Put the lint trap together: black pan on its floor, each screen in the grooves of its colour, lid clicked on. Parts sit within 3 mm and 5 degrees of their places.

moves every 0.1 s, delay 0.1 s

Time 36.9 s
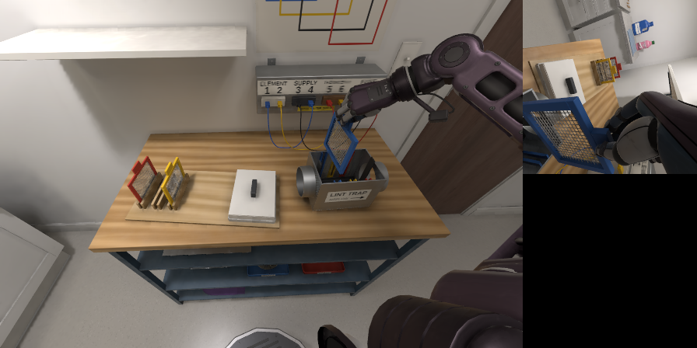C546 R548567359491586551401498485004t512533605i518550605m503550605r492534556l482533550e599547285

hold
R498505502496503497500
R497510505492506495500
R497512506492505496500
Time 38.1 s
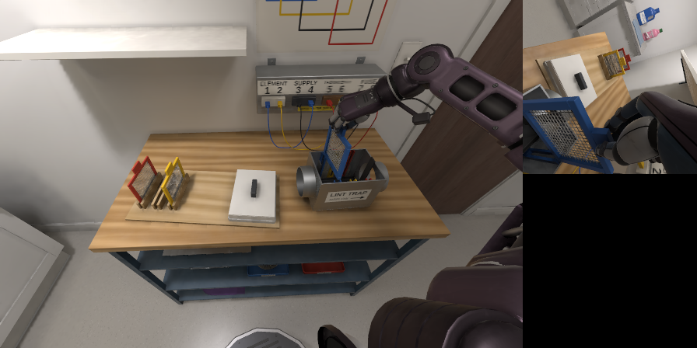C546 R548576362498591542400502491004t512533605i518550605m503550605r492534556l482533550e596547289

R501518489507500501500
R500524490506500500500
R499528492504500500500
R499533496
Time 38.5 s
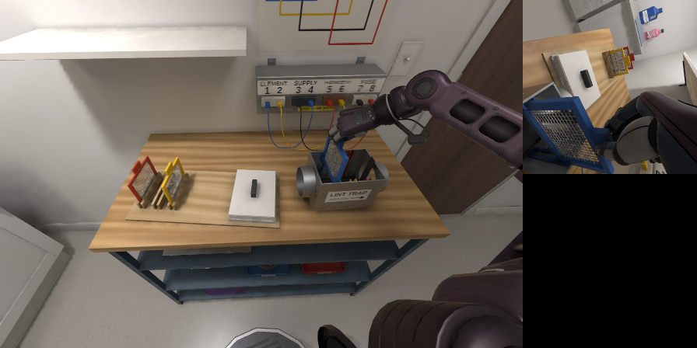C546 R548585359498587550400503491004t512533605i518550605m503550605r492534556l482533550e600550283

R499535498501500500500
R499532499
R499526499
R499517499
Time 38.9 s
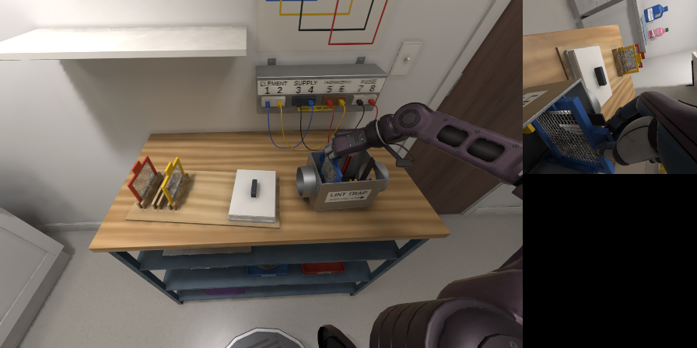C546 R548599359498586551400503491004t512533605i518550605m503550605r492534556l482533550e600552282

R500510499
hold
hold
hold
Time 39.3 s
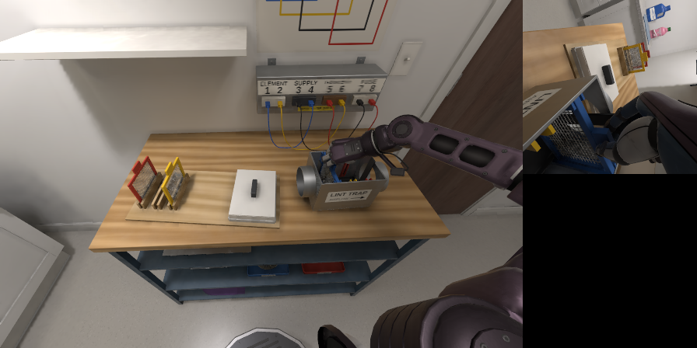C546 R548603359498586551400503491004t512533605i518550605m503550605r492534556l482533550e600552282

Rt499503499i500496499m500497499
R499498499t500499500i500499500m500499500
R499497499t500498500i500502500m500502500
R499494499t500496500i499504500m500504500
R499482499t500487499i500511500m500511500
R495471499t500487499i501511500m501511500
